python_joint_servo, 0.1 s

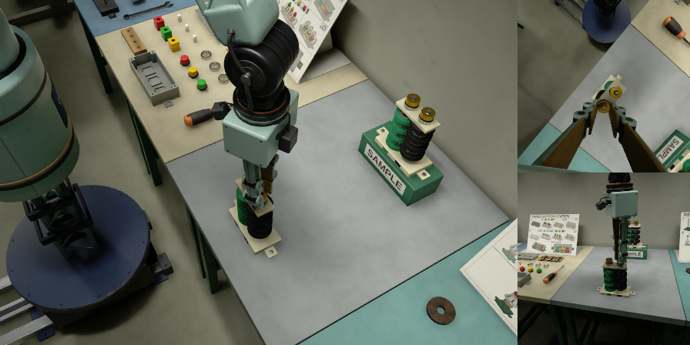R joints 54 39 117 0 24 3, 426 -549 183, 0 0 -100, 84 53 0, 28. Torso joints 227. Camera 159 -1014 970, 29 52 -81, 87 -49 0
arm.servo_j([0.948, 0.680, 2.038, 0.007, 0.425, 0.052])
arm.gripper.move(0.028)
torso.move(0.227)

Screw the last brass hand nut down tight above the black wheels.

arm.servo_j([0.948, 0.680, 2.039, 0.009, 0.423, 0.425])
arm.gripper.move(0.020)
